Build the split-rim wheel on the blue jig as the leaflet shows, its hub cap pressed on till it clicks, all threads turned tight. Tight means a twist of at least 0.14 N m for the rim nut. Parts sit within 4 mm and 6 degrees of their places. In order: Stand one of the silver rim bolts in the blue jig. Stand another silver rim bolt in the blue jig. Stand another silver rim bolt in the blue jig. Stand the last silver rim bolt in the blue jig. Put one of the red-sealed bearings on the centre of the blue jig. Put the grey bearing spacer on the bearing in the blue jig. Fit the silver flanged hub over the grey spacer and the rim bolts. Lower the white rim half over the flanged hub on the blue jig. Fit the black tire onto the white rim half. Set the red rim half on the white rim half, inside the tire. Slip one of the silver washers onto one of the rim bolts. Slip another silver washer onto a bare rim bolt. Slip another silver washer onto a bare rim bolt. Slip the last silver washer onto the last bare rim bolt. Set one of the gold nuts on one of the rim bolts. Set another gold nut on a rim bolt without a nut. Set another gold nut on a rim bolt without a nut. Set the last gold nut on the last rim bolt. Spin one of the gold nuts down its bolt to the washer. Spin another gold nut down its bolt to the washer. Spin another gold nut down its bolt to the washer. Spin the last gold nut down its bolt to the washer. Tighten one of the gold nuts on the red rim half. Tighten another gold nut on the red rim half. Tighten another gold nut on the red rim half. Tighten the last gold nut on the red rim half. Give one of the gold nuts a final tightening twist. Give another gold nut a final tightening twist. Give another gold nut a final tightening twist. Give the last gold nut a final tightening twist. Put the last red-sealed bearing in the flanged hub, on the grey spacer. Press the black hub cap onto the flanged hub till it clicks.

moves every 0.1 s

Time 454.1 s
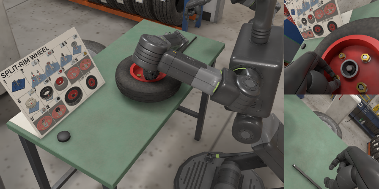C542 R564696612500600500408500538010t515529624i515564625m507543574r490541566l479539560e659677608 L508718514500600499598500518003t522466624i516442625m507455563r490457556l478458551e504640451

L499500501501505500500
L499500501501505500500
L499500501500506500500
L499500501500506500500t494463481
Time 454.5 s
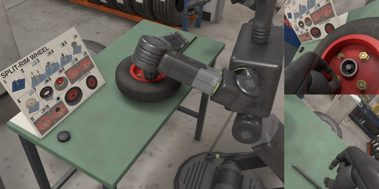C542 R564696612500600500408500538010t515529624i515564625m507543574r490541566l479539560e659677608 L508717514500600500599500511003t522466624i516442625m507455563r490457556l478458551e504640450

L499500501501505500500
L499500500500499500500
hold
hold
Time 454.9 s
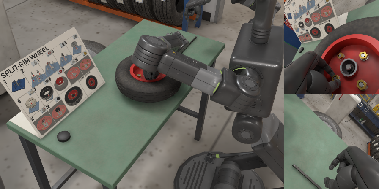C542 R564696612500600500408500538010t515529624i515564625m507543574r490541566l479539560e659677608 L508717514499600499599501512003t522466624i516442625m507455563r490457556l478458551e504640450

Lt493463481i508539476
hold
hold
L499500500501505499500t492463481
L499500501501511499500
